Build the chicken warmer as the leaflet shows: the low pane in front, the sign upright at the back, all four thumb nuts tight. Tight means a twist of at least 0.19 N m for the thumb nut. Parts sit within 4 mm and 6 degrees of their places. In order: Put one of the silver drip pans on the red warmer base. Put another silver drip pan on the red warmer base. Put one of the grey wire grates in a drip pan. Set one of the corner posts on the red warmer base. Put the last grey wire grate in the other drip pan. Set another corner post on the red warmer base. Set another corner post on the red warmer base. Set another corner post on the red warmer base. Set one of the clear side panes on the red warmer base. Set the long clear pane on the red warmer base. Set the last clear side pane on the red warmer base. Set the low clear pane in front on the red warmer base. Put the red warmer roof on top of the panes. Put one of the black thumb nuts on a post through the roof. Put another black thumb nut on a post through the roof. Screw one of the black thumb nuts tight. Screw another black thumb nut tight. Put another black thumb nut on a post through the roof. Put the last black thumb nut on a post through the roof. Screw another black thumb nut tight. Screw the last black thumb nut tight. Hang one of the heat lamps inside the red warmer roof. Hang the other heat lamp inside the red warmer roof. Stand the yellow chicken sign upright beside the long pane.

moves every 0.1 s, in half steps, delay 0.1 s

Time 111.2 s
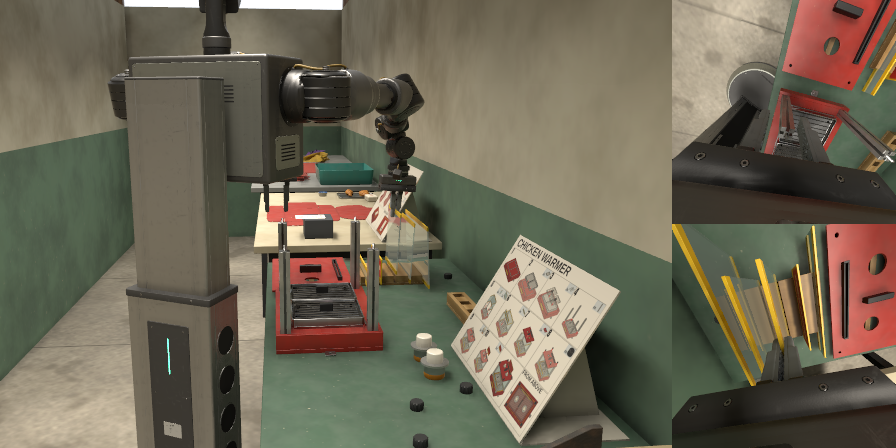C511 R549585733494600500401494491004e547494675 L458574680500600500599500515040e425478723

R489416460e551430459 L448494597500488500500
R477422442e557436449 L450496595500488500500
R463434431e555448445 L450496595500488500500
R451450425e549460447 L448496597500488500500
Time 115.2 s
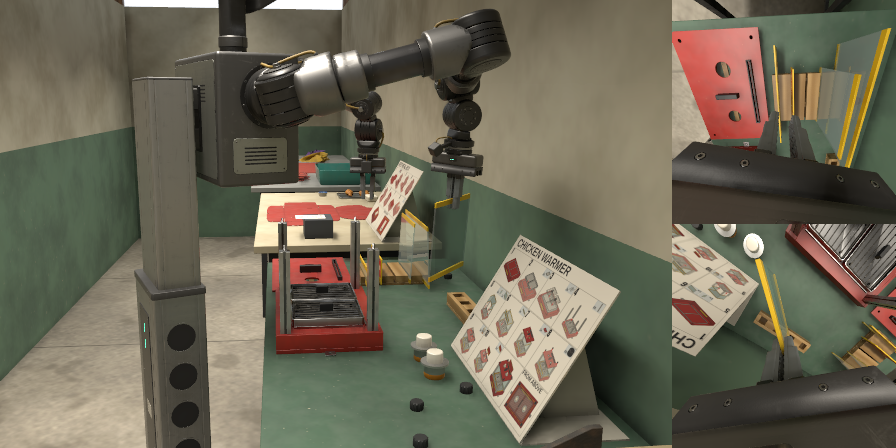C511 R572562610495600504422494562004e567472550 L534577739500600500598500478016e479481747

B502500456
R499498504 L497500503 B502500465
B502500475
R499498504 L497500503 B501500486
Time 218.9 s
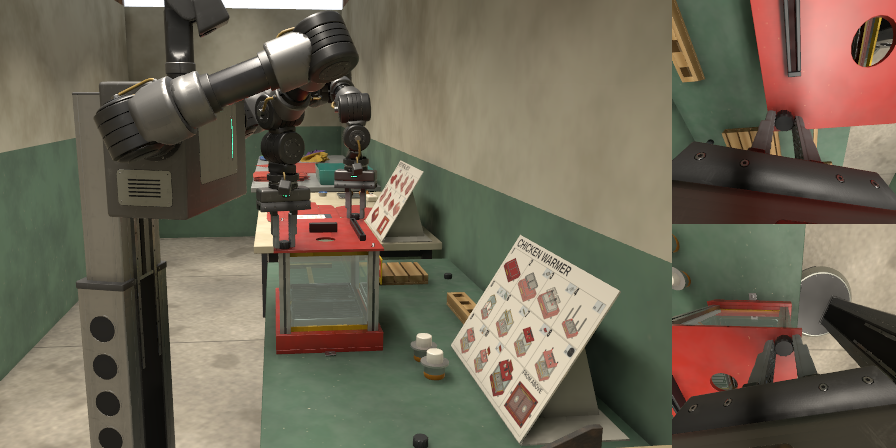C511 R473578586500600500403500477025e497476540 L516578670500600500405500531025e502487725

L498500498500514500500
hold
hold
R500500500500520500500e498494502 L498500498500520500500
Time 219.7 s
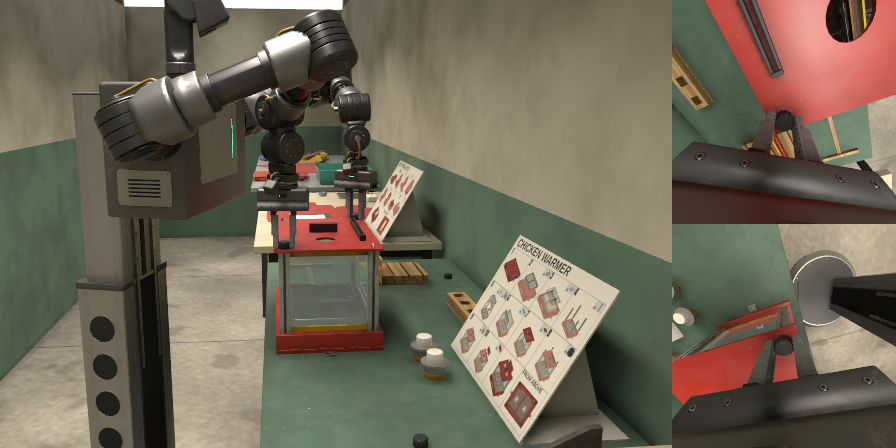C511 R473578586500600500400500500025e496475540 L516578670500600500414500551025e502487725

hold
R500500500500504500511 L498500500500502500511
hold
hold
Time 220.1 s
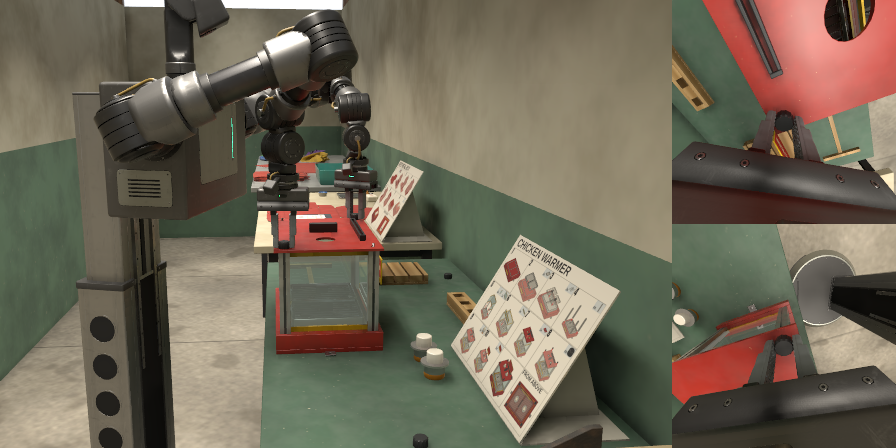C511 R473579586500600500400500501036e496475540 L516578670500600500414500551027e502487725

hold
hold
hold
R500496498 L500496498
R500478498500498500500 L500478500500498500500e494482499
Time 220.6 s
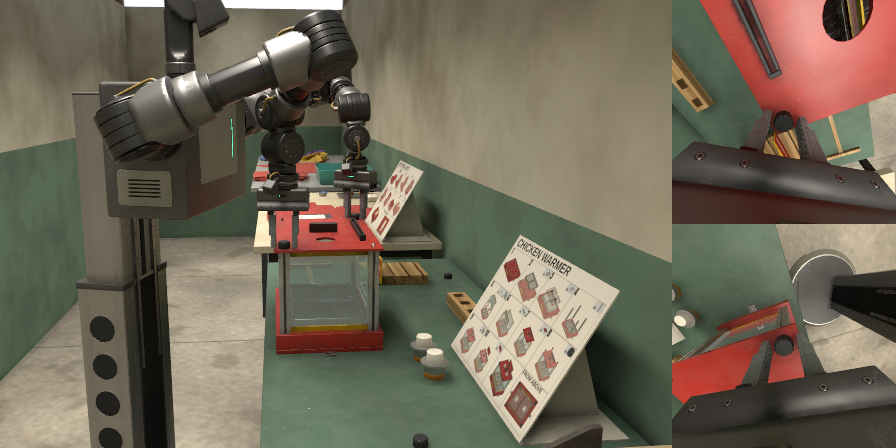C511 R473578586500600500400500502036e496475540 L516578670500600500415500552036e502487725

R501458496500496500506 L501458504500492500506e485472503
R508450483500492500500 L507448518500472500500e472474519
R519452465500484500500 L513448535500448500500e461484531
R535470442500478500500 L521456557500432500500e453494539
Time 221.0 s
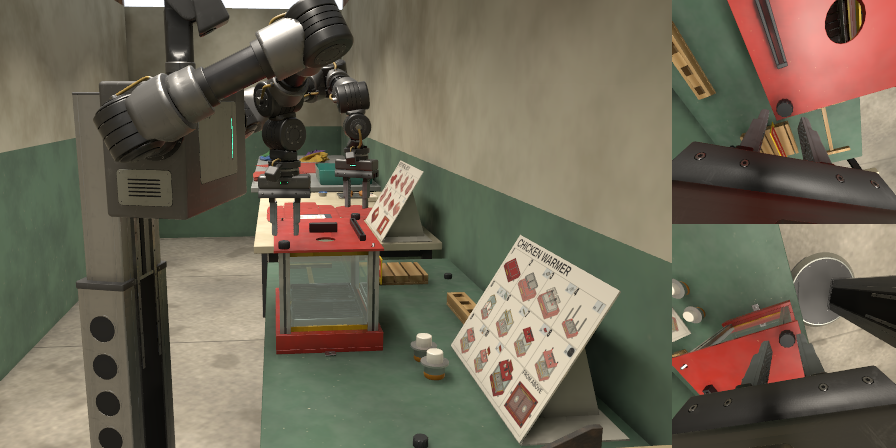C511 R476569582500600500400500495042e493467532 L517568674500600500406500534042e496482728

R546494426500474500500 L526470571500426500500e449494540
R549528422500474500500 L527496577500426500500e455508538
R546554426500472500500 L527516577500426500500e464526535
R543572431500470500500 L523532576502424500500
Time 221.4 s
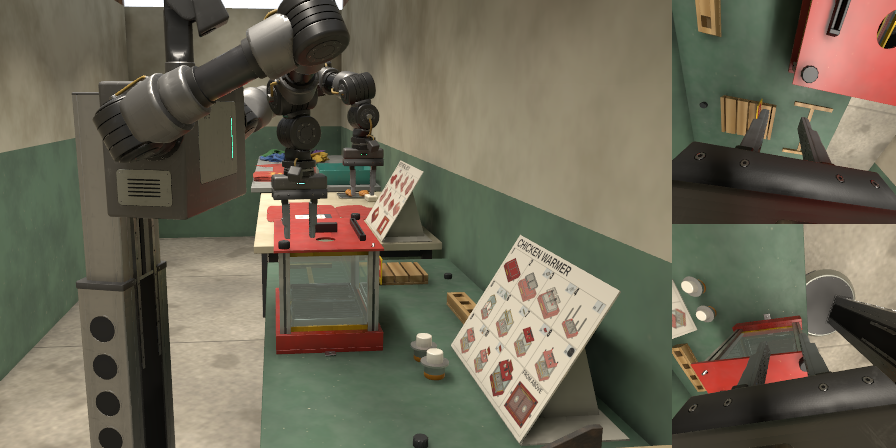C511 R485573566500600500403500476042e493472514 L523566690500600499402500479042e487485737

R539580441500472500500 L521542576502424500500
R534588444498472500500 L519550573502424500500
R532588445498472498500e508572461 L518552569502426498500
R531588449500470498500 L515554566502426498500
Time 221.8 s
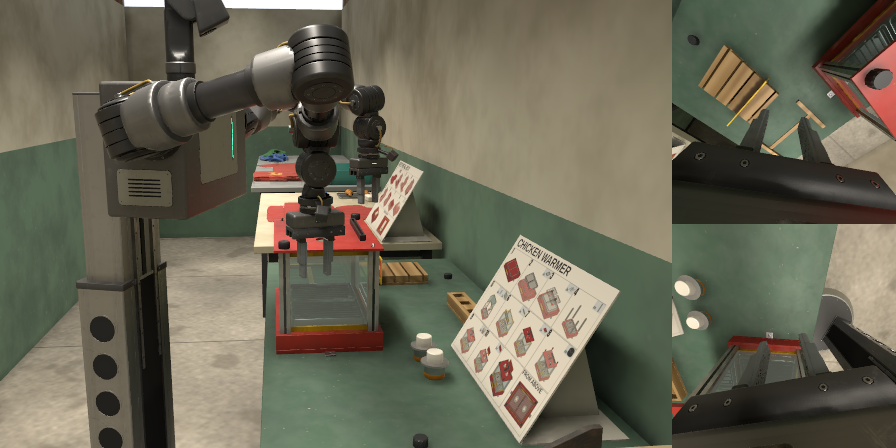C511 R493592554499600500410499456042e496489503 L527576706500600500429500430042e482494743

R528582455500472498500 L513554566500426498500
R522564464500480498500 L513554566500426500500
R515544477500486498500 L512554568502426500500
R506522489 L509554567502426498500
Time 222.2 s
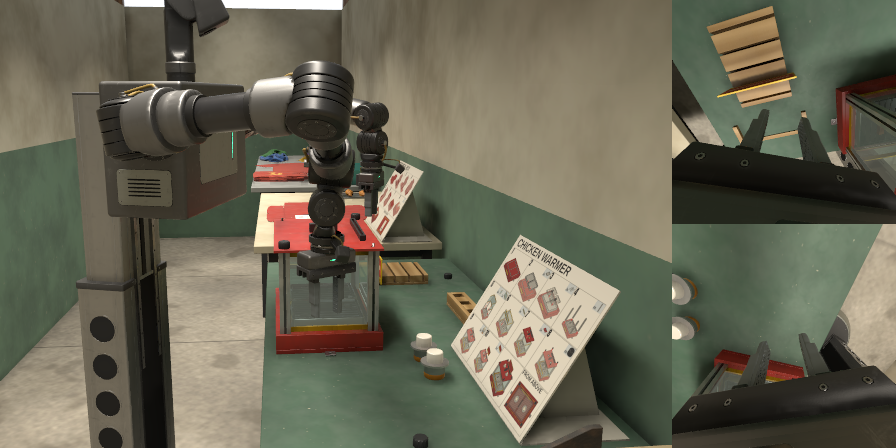C511 R498606546500600500419500442042e495501496 L530588720499600500477500403042e479501745

L506552569500426498500
L503550572500424498500
R500498500 L499548573502424498500e488532508
L498546569502428500500e490532508
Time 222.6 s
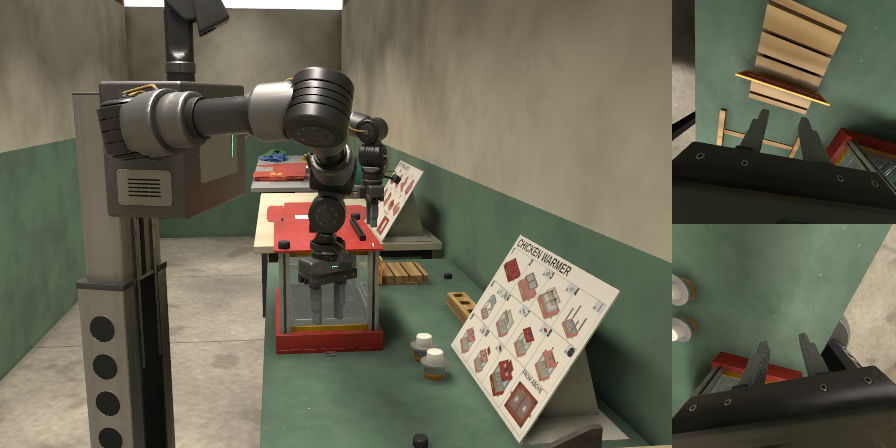C511 R498607546500600500419501441042e495502496 L531599735500600500532500405042e476507747

L499542565500434500500
L502532551500448498500
L499522535502464498500
L499510516502482500500
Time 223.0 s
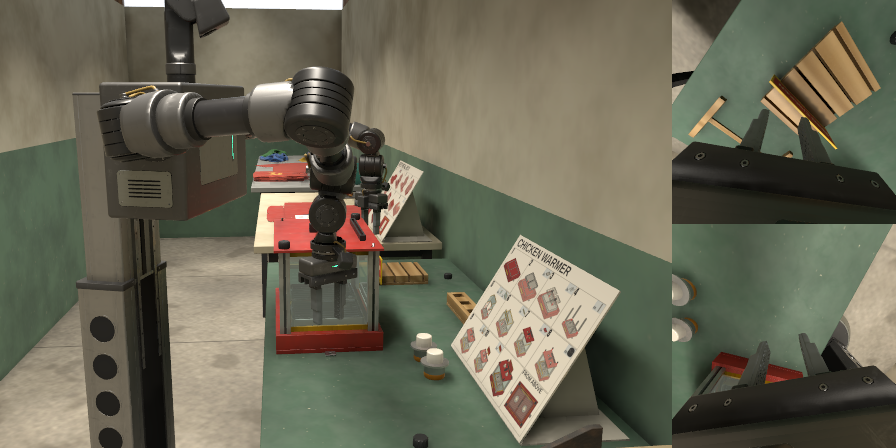C511 R498607546500600500419501441042e495502496 L531606746500600500567500425042e476511748

hold
hold
hold
hold
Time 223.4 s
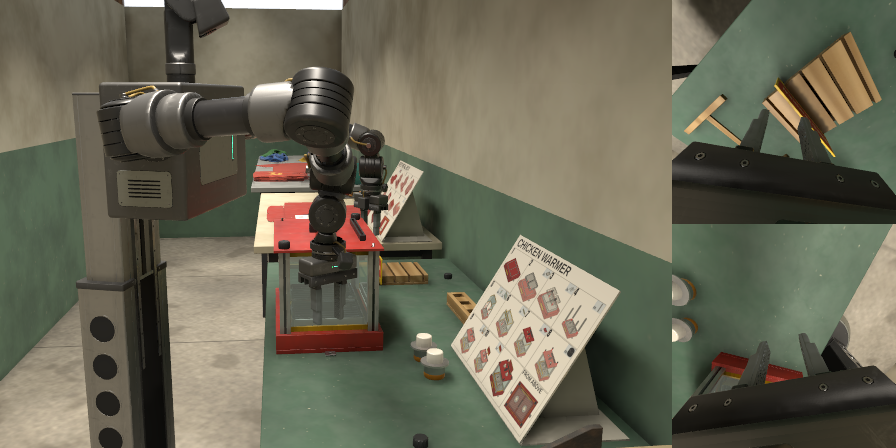C511 R498607546500600500419500441042e495502496 L531606747499600500568501427042e476511748

hold
L498500500
R500500502
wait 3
B504500497
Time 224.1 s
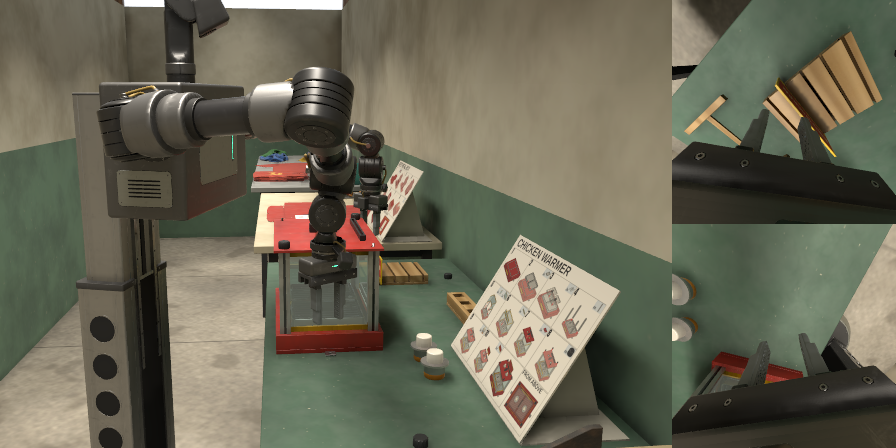C511 R498607546500600500419500441042e495502496 L530606747499600500568501427042e476511748

B516500490
B531499480
L509502494 B544499471
B550499469
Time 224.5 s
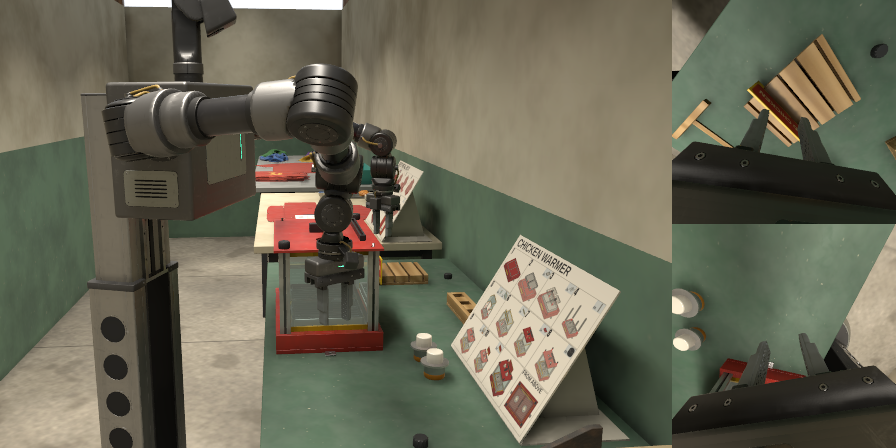C511 R506606538501600500416501446042e501502488 L550606737500600500564500423042e496511741

R505504495 B549499469
R496498499 B541499473
L492496503 B528499481
L490496505 B513500492
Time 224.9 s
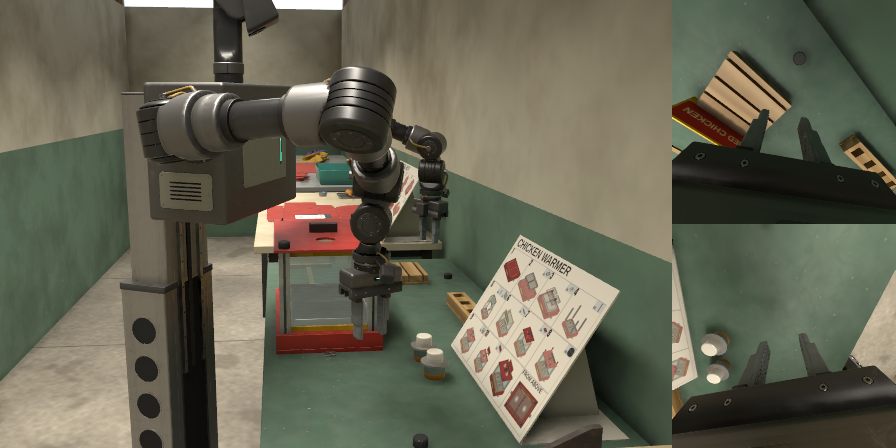C511 R519607525500600501412500453042e509502477 L579607720499600501558501418042e524511729

hold
R496496504
hold
hold
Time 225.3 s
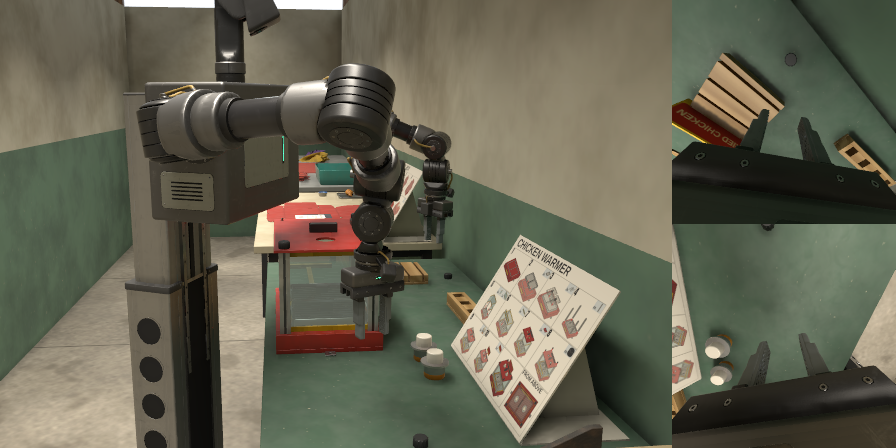C511 R519606526501600500412501453042e509502476 L578606721500600500558500418042e525511729

hold
hold
hold
hold
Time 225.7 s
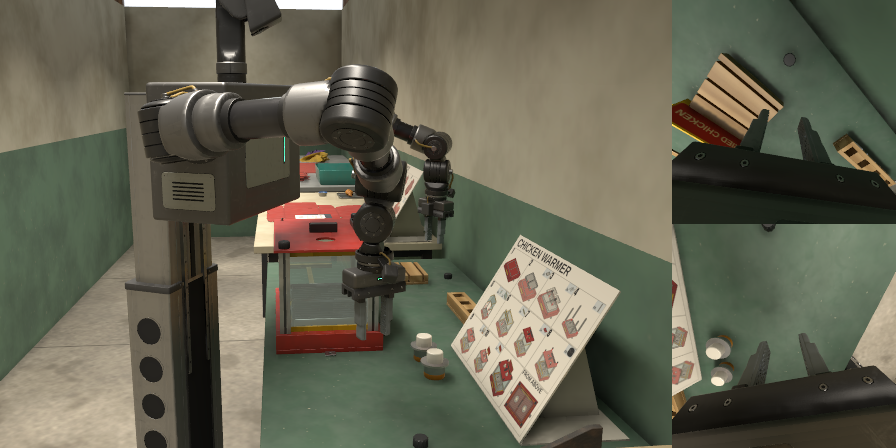C511 R519607525500600500412501453042e509502476 L578606720499600500558501418042e525511728

hold
hold
R509502481500492500500 L511512511500500494500
R519506459500484500500 L522526524501500486500
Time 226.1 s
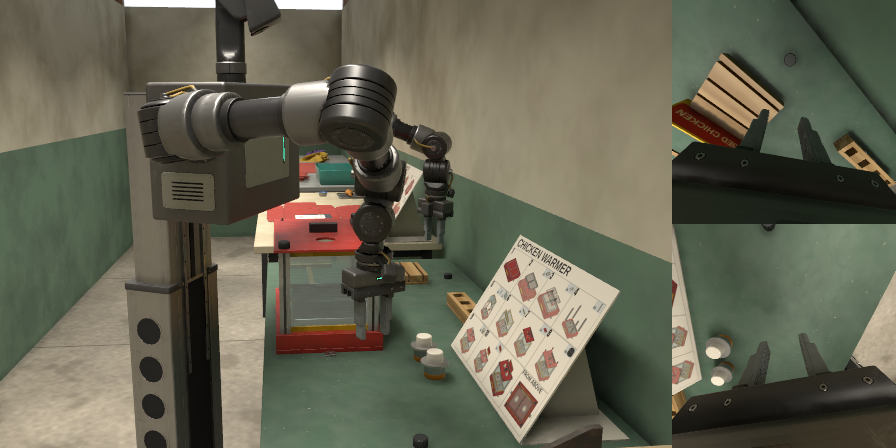C511 R520607524500600500413500451042e509502475 L580607721501600500558500418042e525511729

R528510436500476500500 L534544534501500478500e492524505
R536512418500468500500e463512447 L545556539504500474500e494530504
R540516411500464500500e460520445 L547562539503500478500
R540522413500464500500e467524458 L546558531501500486500
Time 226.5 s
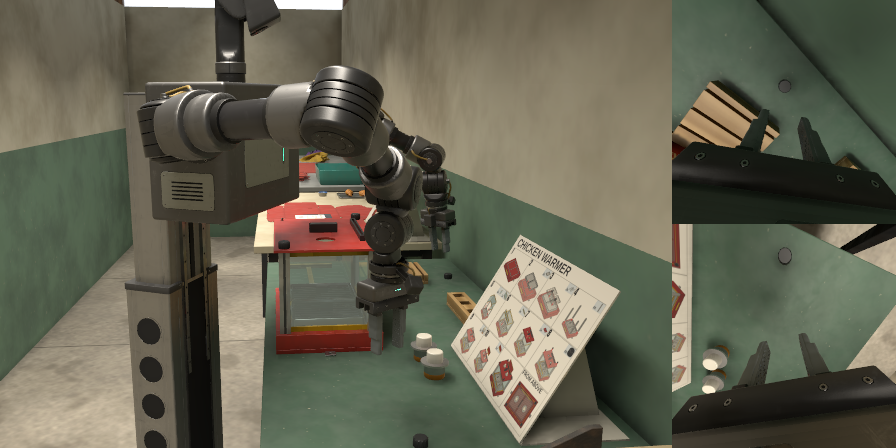C511 R527609508500600500426500433042e502504465 L588619729516599502557492418042e525516728

R540532414500464500500e469534460 L533548520501500492500
R536544418500464498500e476540472 L517534509
R529554430500464498500e487540485 L506518502
R526558444500468498500e494550494 L500506502
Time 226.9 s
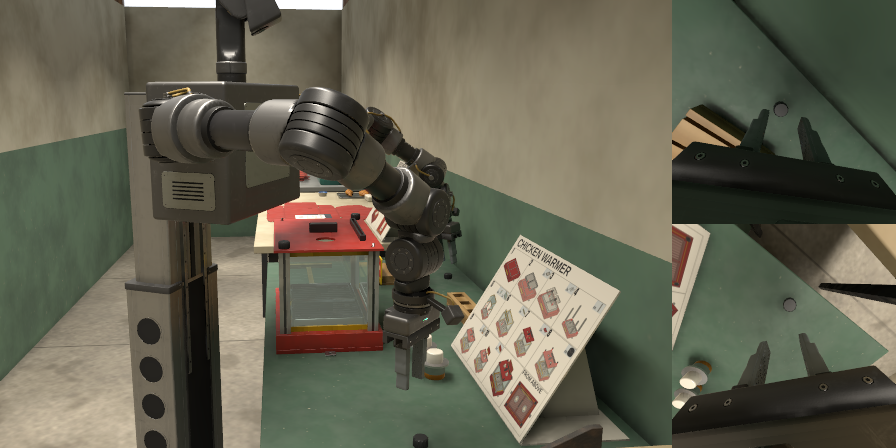C511 R535618491500600501446501416042e497512460 L592627732519598502557491418042e530520725

R517552463498476500500e494550498
R507540482498482500500e498534502
R502522496e502512504
R500508500e498504500
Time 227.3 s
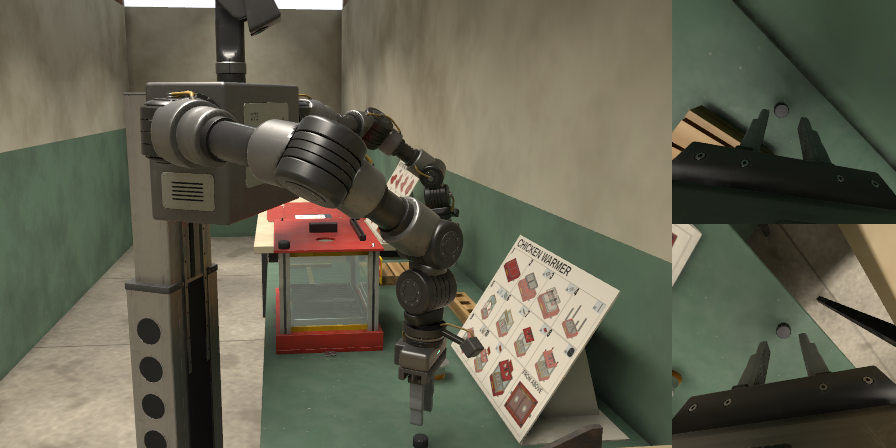C511 R537627486499600500458500409042e497519460 L592627732519598502557491418042e530520725

Re500502500
R500500500
hold
hold
R500514502 L500514498
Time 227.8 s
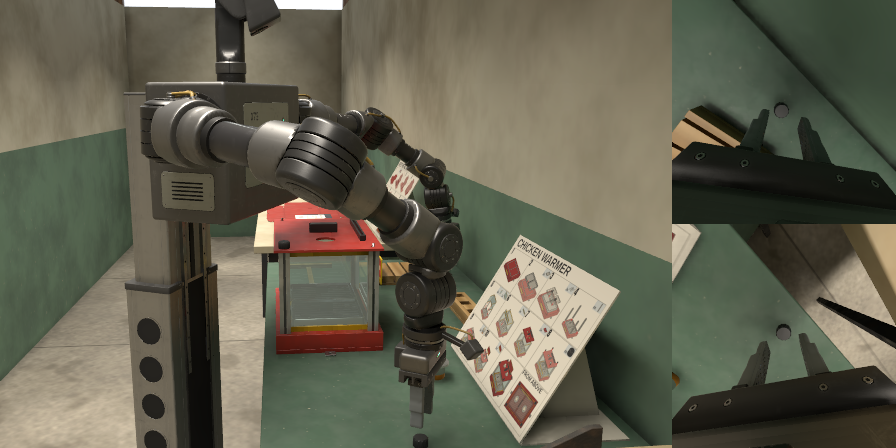C511 R537627486500600500458500409042e497519460 L592627732519598502557491418042e530520725

R500530502 L502530498
R500540500 L502540500
R500542500 L500542500
R498534500 L498536500
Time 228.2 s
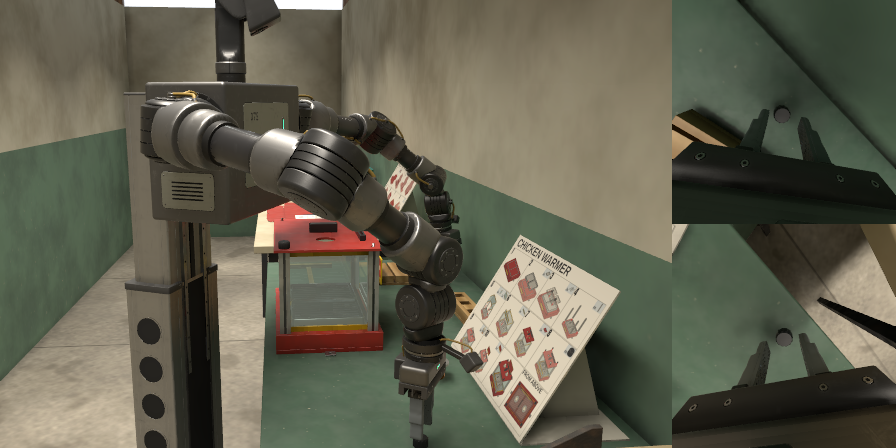C511 R537635486500600500458500409042e497525462 L593634732519598502557491418042e533524722

R498524500500498498460 L498524500500500500460
R500514500 L500512500
R498508500500500500500 L500506500
hold
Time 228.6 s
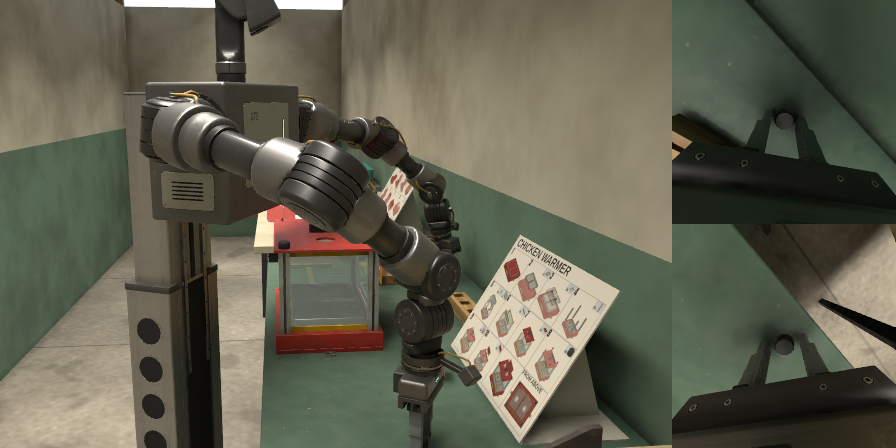C511 R537638486500600500458500409026e497528462 L593638732519598502557491418025e534527720

hold
hold
R500496500 L500498500
R500476500500496500500 L498480498
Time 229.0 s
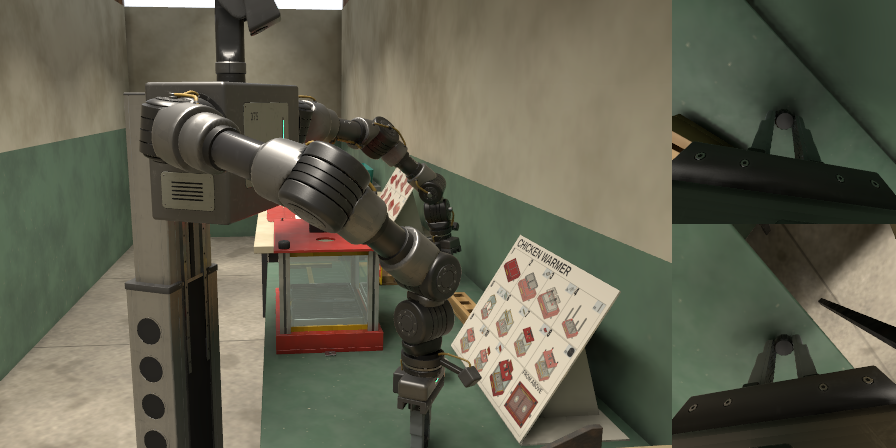C511 R537638486500600500458500409025e497528462 L593638732519598502557491418025e534527720

R502452500500488500500e491476485 L495458492
R502426504500478500500e491458483 L482438473
R502408506500468500500 L471430452
R503398510500464500500 L466430436
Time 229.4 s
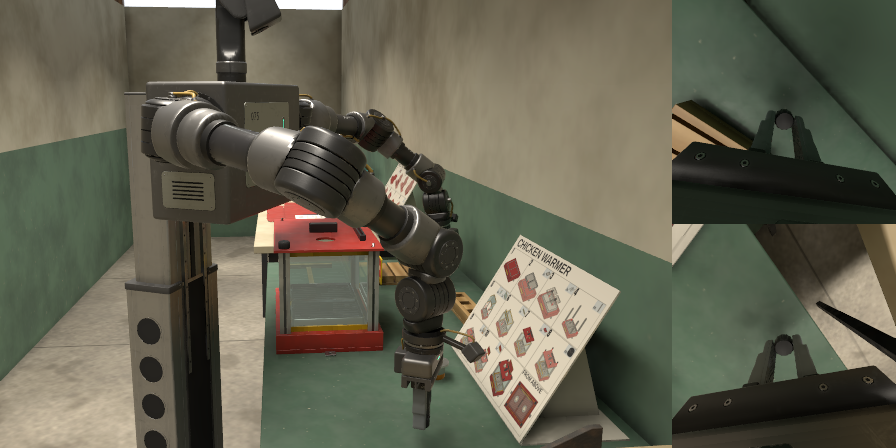C511 R537624487501600500473500404025e496518459 L589626726520598503557491418025e527519726

R503398512500462502500 L465436423
R505402514500464502500 L470444414
R505406514502466502500 L476448408
R503428510502474500500 L480454408
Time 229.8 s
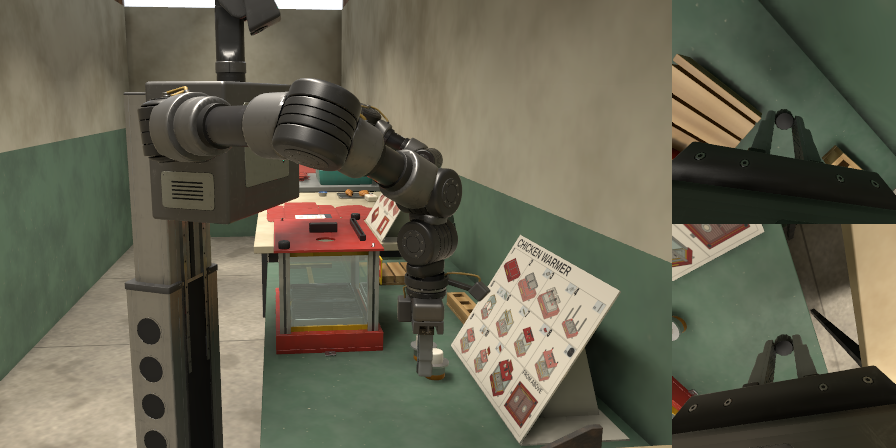C511 R538602490500600500499500400025e495503458 L583614709520598502557491418025e521515730

R502452506500482500500 L482460411
R502476504500490500500 L487470427
L491482453
L496490476
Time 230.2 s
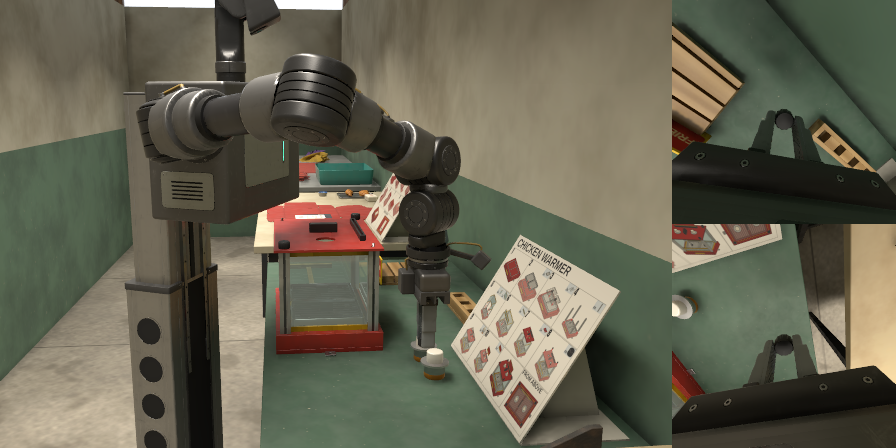C511 R539596491500600501508501400025e494499458 L580607694519598502557491418025e525514728

hold
L500500500
hold
B499500501
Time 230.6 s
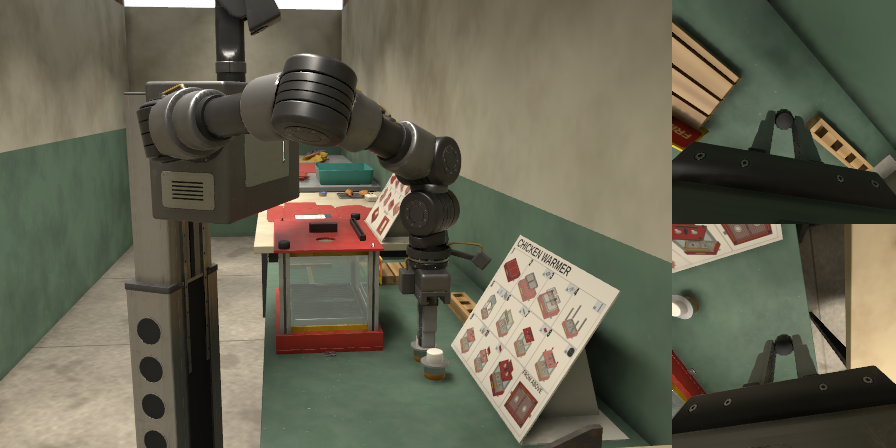C511 R539596491500600501508500400025e494499458 L580607693519598502557491418025e525514728

B495500507
B487500520
L496498504 B477499535
R495494506 L491498507498500498500 B468499548
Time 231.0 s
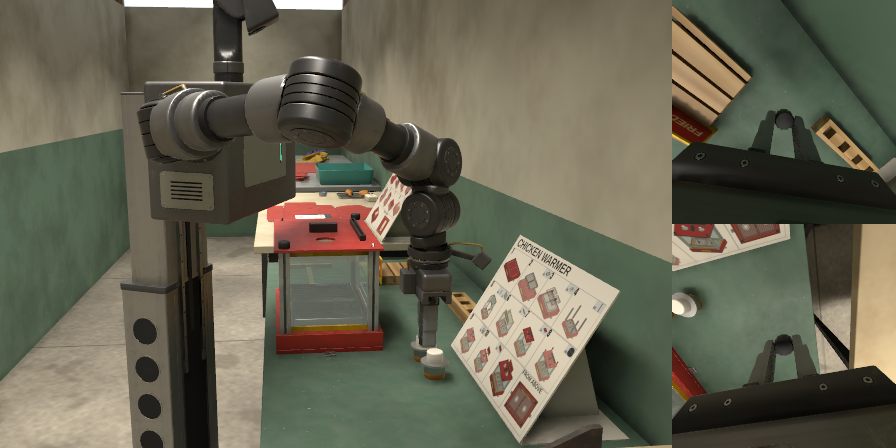C511 R540597498500600501513501401025e496499464 L569607702518598504561491422025e512514735

B460498558
R497496504 L495498503 B454497567
B451497571
B448496573
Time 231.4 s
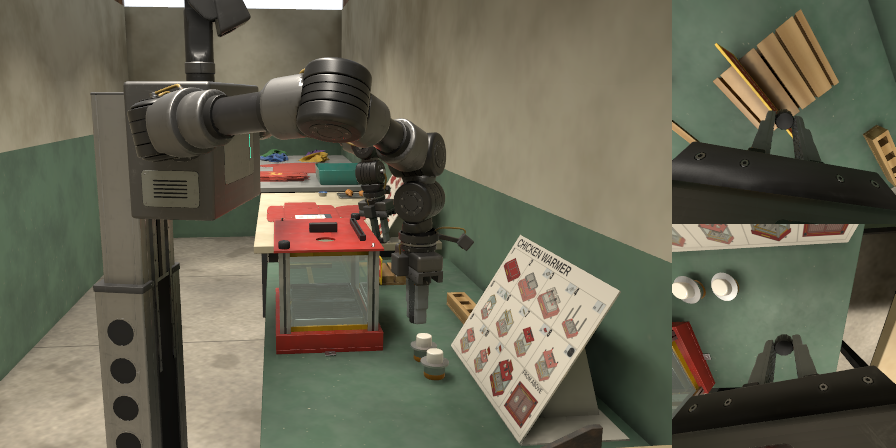C511 R537596526500600501532500405025e502499483 L526607732518598506575490435025e464514752

B449496573
R498500499500498500500 B452497569
B456497561
B462498553
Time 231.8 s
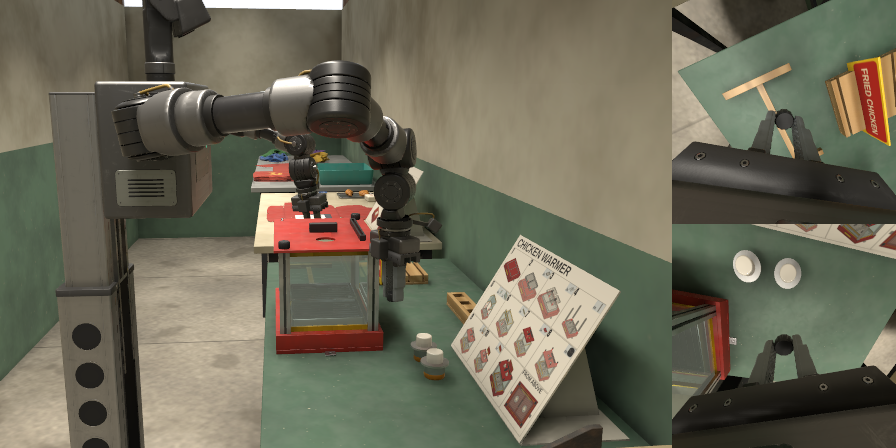C511 R528596554500600500552500415025e503499505 L474607753517598510587490452025e410514760

B469498543
R502502497 L505500496 B479499529
R502502497 B489499515
L510502497
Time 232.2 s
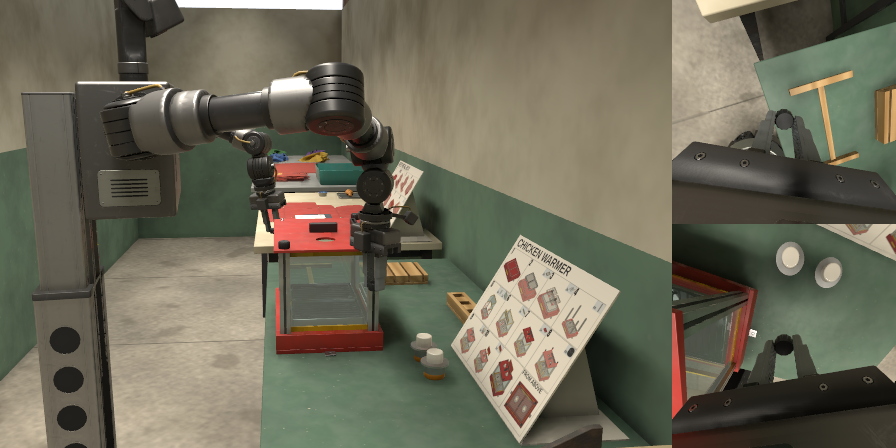C511 R521596565500600500560500420025e502499514 L449606758516598512591490461025e384514759

R507504497
R504502498500502500500
R498498499500502500500
hold
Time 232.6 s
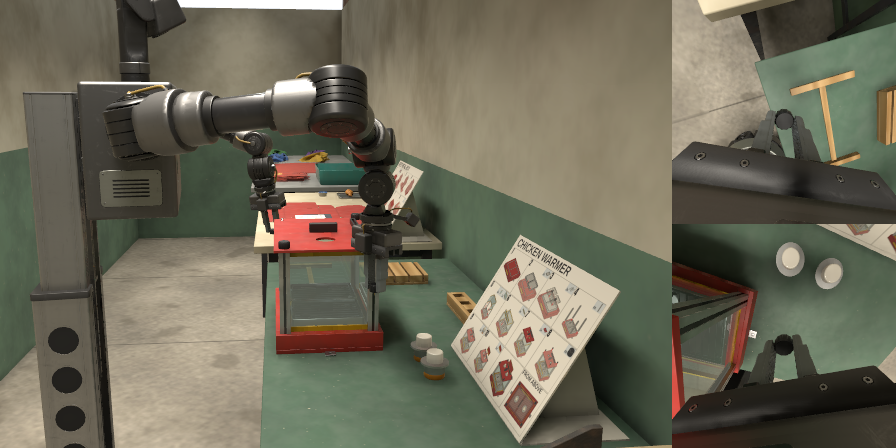C511 R522596565500600501560501420025e502499514 L450607758515598512591490461025e385514759

hold
hold
hold
R500476503500494500500 L505484484500496500500 B500500500
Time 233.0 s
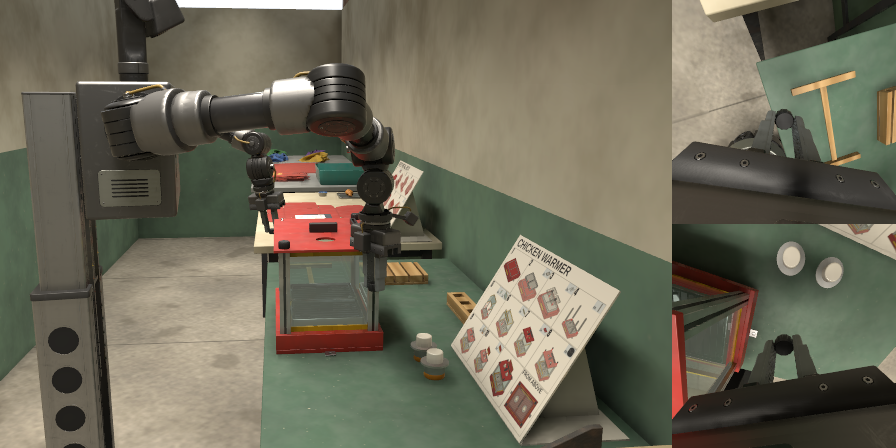C511 R522596565500600501560501420025e502499514 L450607758516598512592490461025e385514759

R500448507500486500500 L509464467500490500500
R499420512500478500500 L513444448499484502500
R499406519500472500500 L518432434499480502500
R501402533500470500500 L524428426499478502500e554468494
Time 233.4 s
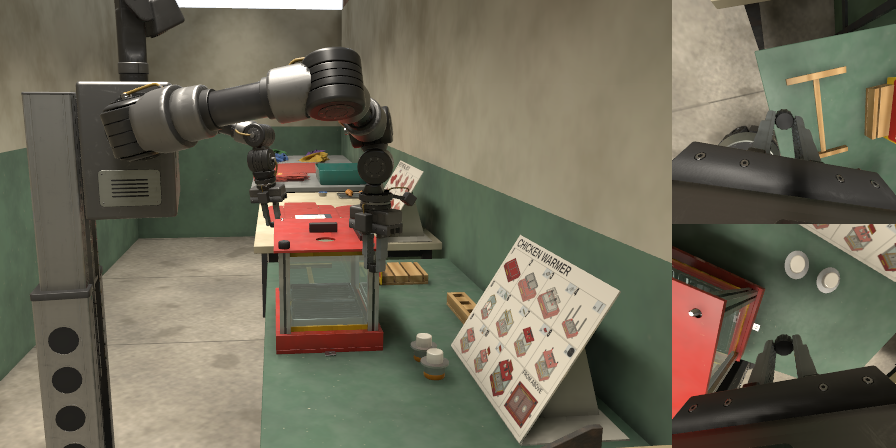C511 R522581568500600501571500430025e500489515 L453596748514598513595490471025e389511759

R502406546499470502500e488430543 L523430420499478502500e567450489
R502424558499474502500e487428562 L523436418499478502500e576434483
R502448568500476500500e490446569 L521442414499478502500e583422474
R503482571500476500500 L517448408499478502500e589412463
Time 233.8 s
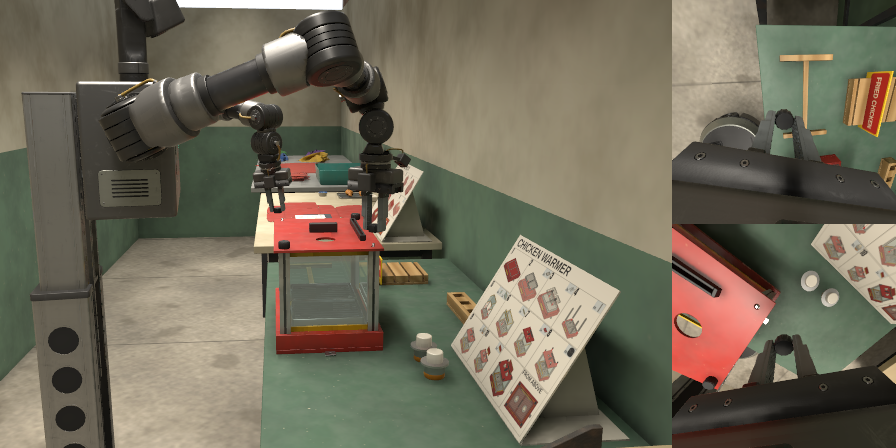C511 R523564580500600500584500446025e498475527 L458582730512598515599490487025e405498756

R502510566500478500500 L516454403499478502500e592410451
R502528548500482500500 L517460398500478503500e599410438
R501534526501488498500 L515468397500478503500e599424428
R500522510 L514474392499478502500e598442423
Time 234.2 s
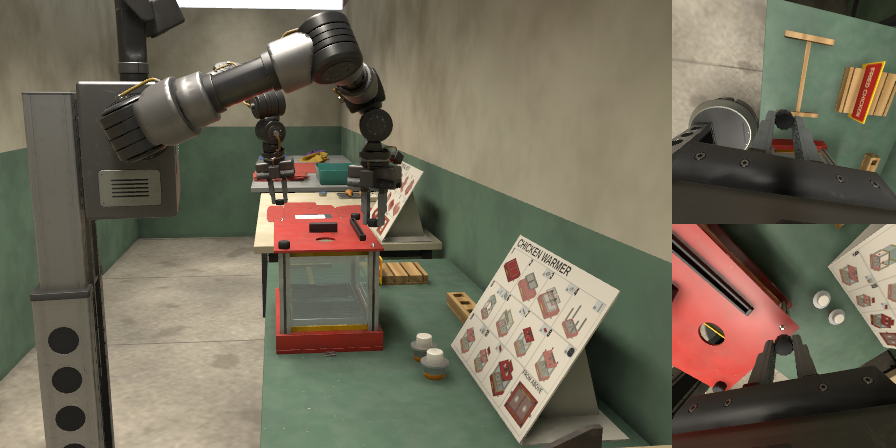C511 R523569590500600500590500457025e499477538 L461574710509598517599490503025e425480743

R500506500 L511478392499478502500e591454418
L511482392500478500500e589458411
L510486394500478500500e584468405
L511492397500480500500e575472403
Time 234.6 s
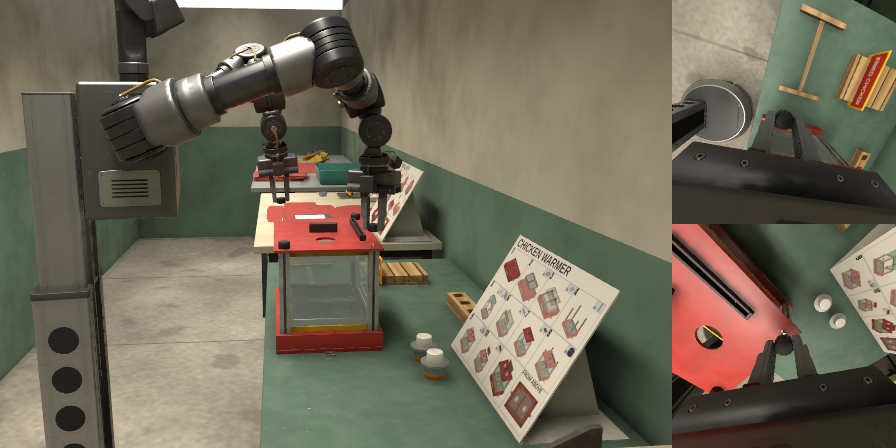C511 R523569591500600500591500458025e499478537 L464569687506598519598490519025e444471724

L510494404500482500500
L508496424498484499500
L504500444498488499500
L502502460500492500500
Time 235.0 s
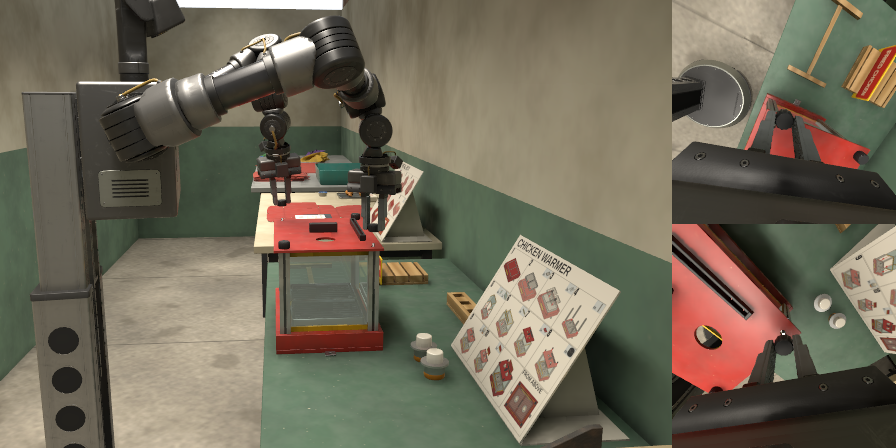C511 R523570590500600500591500458025e499478537 L465569670504598520595490531025e455468707

L502504470500494500500
L503502482
hold
L500500500
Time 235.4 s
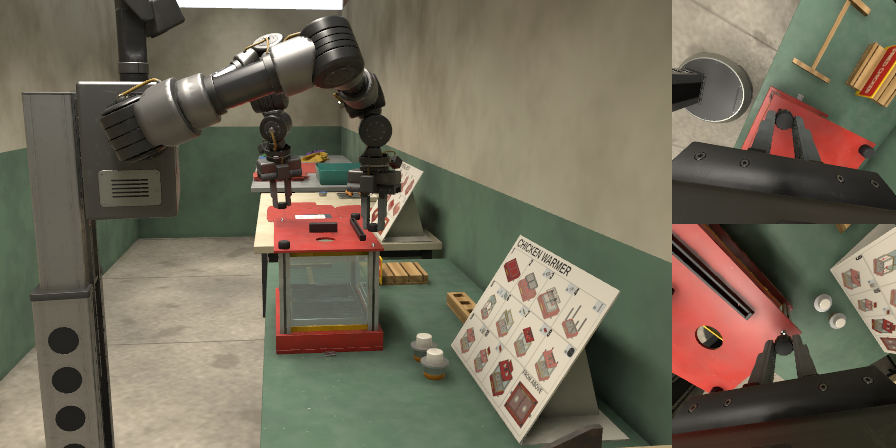C511 R523570590500600500591500458025e499478537 L466569666504598520594490533025e458468703

hold
hold
hold
R500516500 L500516497
